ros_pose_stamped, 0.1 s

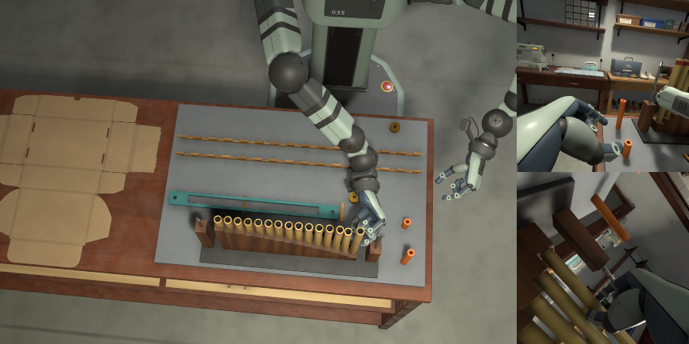R 693 50 157, 87 -49 -2, 49 87 0, 8, tips 13 24 104, 13 53 106, 6 38 53, -9 36 47. L 544 251 146, 33 -77 -54, -94 -33 -10, 20, tips 13 -17 104, 13 -62 105, 5 -37 62, -9 -34 55. Base. Camera 1066 -74 1664, -33 -8 -94, -10 99 -5
right_pose: {position: {x: 0.6929, y: 0.0504, z: 0.1567}, orientation: {x: 0.183, y: 0.689, z: -0.177, w: 0.678}}
right_gripper: {position: 0.0085}
right_thumb: {thumb_x: 0.0126, thumb_y: 0.0242, thumb_z: 0.1044}
right_index: {index_x: 0.0128, index_y: 0.0529, index_z: 0.1056}
right_middle: {middle_x: 0.0058, middle_y: 0.0376, middle_z: 0.0530}
right_ring: {ring_x: -0.0086, ring_y: 0.0357, ring_z: 0.0467}
left_pose: {position: {x: 0.5443, y: 0.2508, z: 0.1460}, orientation: {x: 0.702, y: -0.527, z: 0.415, w: 0.240}}
left_gripper: {position: 0.0195}
left_thumb: {thumb_x: 0.0126, thumb_y: -0.0173, thumb_z: 0.1045}
left_index: {index_x: 0.0128, index_y: -0.0619, index_z: 0.1049}
left_middle: {middle_x: 0.0054, middle_y: -0.0370, middle_z: 0.0618}
left_ring: {ring_x: -0.0085, ring_y: -0.0335, ring_z: 0.0551}
base: {forward: 0.0000, left: 0.0000, turn_left: 0.000}

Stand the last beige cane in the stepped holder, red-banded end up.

right_pose: {position: {x: 0.6931, y: 0.0502, z: 0.1569}, orientation: {x: 0.183, y: 0.689, z: -0.177, w: 0.678}}
right_gripper: {position: 0.0097}
right_thumb: {thumb_x: 0.0124, thumb_y: 0.0235, thumb_z: 0.1044}
right_index: {index_x: 0.0128, index_y: 0.0539, index_z: 0.1056}
right_middle: {middle_x: 0.0057, middle_y: 0.0371, middle_z: 0.0532}
right_ring: {ring_x: -0.0086, ring_y: 0.0353, ring_z: 0.0470}
left_pose: {position: {x: 0.5444, y: 0.2507, z: 0.1461}, orientation: {x: 0.702, y: -0.527, z: 0.415, w: 0.240}}
left_gripper: {position: 0.0196}
left_thumb: {thumb_x: 0.0128, thumb_y: -0.0172, thumb_z: 0.1045}
left_middle: {middle_x: 0.0054, middle_y: -0.0371, middle_z: 0.0619}
left_ring: {ring_x: -0.0085, ring_y: -0.0335, ring_z: 0.0552}
